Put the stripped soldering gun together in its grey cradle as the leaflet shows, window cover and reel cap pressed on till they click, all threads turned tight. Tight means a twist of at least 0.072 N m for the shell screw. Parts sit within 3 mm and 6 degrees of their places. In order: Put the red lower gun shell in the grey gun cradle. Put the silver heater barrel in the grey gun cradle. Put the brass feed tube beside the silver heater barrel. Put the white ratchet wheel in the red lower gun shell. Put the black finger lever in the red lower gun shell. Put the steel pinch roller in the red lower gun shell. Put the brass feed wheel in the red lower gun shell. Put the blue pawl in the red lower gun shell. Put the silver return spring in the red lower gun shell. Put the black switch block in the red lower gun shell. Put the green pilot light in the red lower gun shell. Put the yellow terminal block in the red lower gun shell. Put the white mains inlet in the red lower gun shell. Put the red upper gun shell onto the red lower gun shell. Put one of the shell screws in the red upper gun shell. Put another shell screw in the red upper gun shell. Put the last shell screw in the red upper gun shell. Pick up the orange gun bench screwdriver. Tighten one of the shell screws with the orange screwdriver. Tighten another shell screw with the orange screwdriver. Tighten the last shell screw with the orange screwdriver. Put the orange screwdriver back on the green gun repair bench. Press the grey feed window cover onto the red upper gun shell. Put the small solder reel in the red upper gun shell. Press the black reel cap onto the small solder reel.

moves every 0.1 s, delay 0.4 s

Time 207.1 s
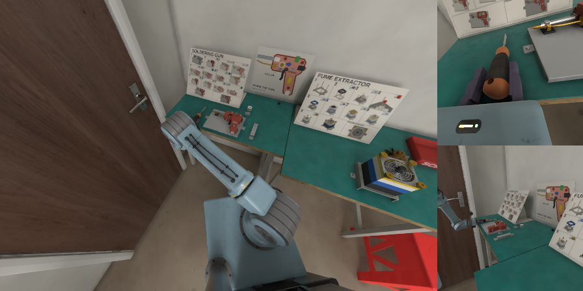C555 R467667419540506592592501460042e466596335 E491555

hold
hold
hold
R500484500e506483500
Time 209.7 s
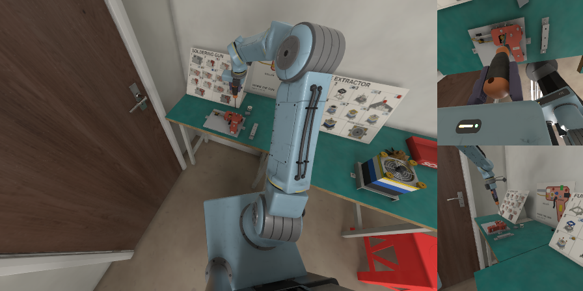C555 R530611414506599514593499464033e548538333 E491555

R500505500
R500502500
R500501500
R500501500499500500500
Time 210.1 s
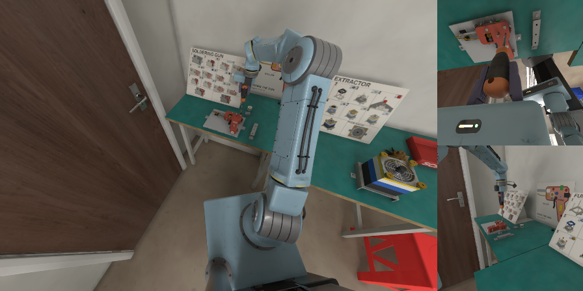C555 R537618415500600501593500464033e554545339 E491555

R500500500
hold
hold
hold
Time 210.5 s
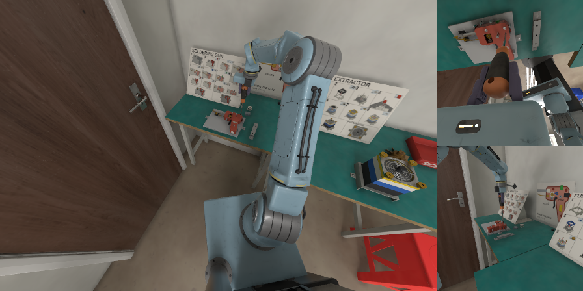C555 R537619415500600500593500464033e554545339 E491555

hold
R502502505501500501500
R504504510
R504503507
R501501502
R500500500
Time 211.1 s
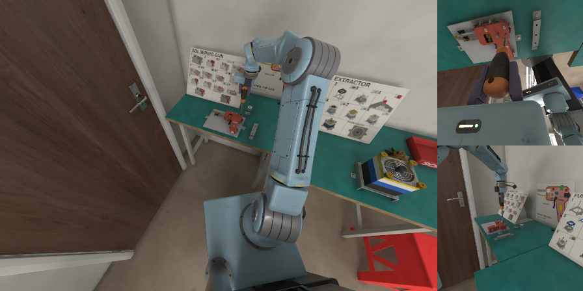C555 R537619416500600501593500464033e554546340 E491555

R500502501
R500503500
R500503499500502501500
R499502499500510501500
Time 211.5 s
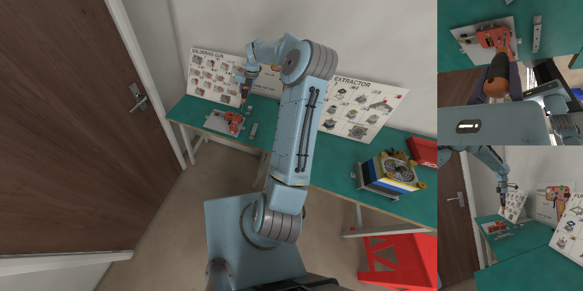C555 R538620418499600501593501464033e554547341 E491555

R498502497500520500500
R496502496500534500500
R495503495500545500500
R494502496500550500500
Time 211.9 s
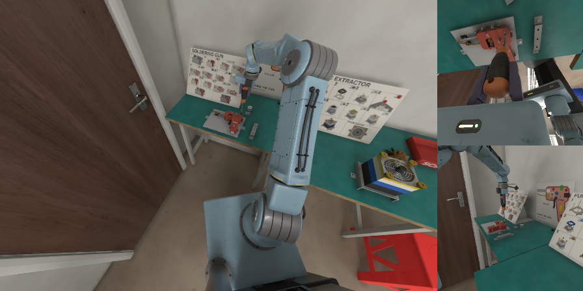C555 R538621418499600501591502458033e554547341 E491555

R493502497500551500500
R493502498500552500500
R493502499500553500500
R492502501500553500500
